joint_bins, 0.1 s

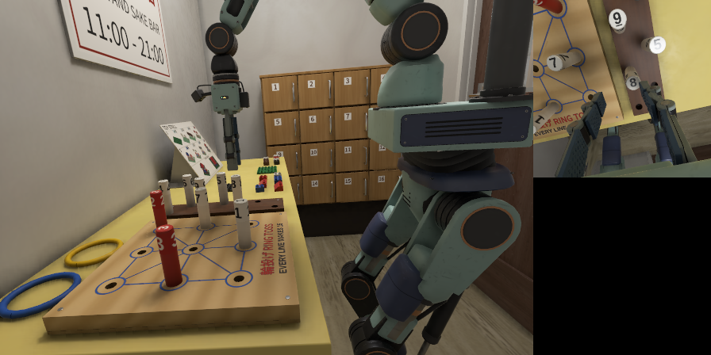R joints -1 27 5 118 -3 34 -2, 451 38 141, 1 1 -100, 17 -99 -1, 56. Torso joints 382. Base. Camera 232 685 255, 20 -95 -24, -98 -19 -8

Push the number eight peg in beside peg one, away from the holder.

130 130 128 127 128 127 126 103 128 128 128 128
